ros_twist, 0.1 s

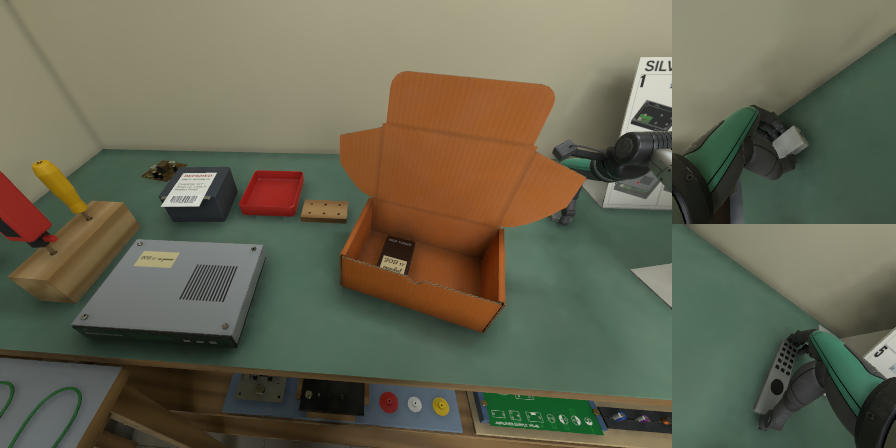R 718 -414 10, 1 0 -100, 99 -11 1, 96, tips 16 -23 117, 21 113 121, 4 113 122, -12 105 122, -28 102 104. L 403 734 16, 1 -7 -100, 6 -100 7, 31, tips 17 -26 124, 21 -73 124, 4 -71 125, -12 -70 121, -27 -72 109. Base. Head 7 34. Camera 161 10 437, 71 10 -70, 12 -99 -2

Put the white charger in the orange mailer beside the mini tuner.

right_twist: {linear: {x: 0.000, y: 0.000, z: 0.000}, angular: {x: 0.00, y: 0.00, z: 0.00}}
right_gripper: {position: 0.096}
right_thumb: {thumb_x: 0.000, thumb_y: 0.000, thumb_z: 0.000}
right_index: {index_x: 0.000, index_y: 0.000, index_z: 0.000}
right_middle: {middle_x: 0.000, middle_y: 0.000, middle_z: 0.000}
right_ring: {ring_x: 0.000, ring_y: 0.000, ring_z: 0.000}
right_little: {little_x: 0.000, little_y: 0.000, little_z: 0.000}
left_twist: {linear: {x: -0.002, y: -0.005, z: 0.061}, angular: {x: 0.00, y: 0.00, z: 0.00}}
left_gripper: {position: 0.016}
left_thumb: {thumb_x: 0.000, thumb_y: 0.000, thumb_z: 0.000}
left_index: {index_x: 0.000, index_y: 0.000, index_z: 0.000}
left_middle: {middle_x: 0.000, middle_y: 0.000, middle_z: 0.000}
left_ring: {ring_x: 0.000, ring_y: 0.000, ring_z: 0.000}
left_little: {little_x: 0.000, little_y: 0.000, little_z: 0.000}
cmd_vel: {linear: {x: 0.000, y: 0.000}, angular: {z: 0.00}}
head: {pan: 0.00, tilt: 0.00}
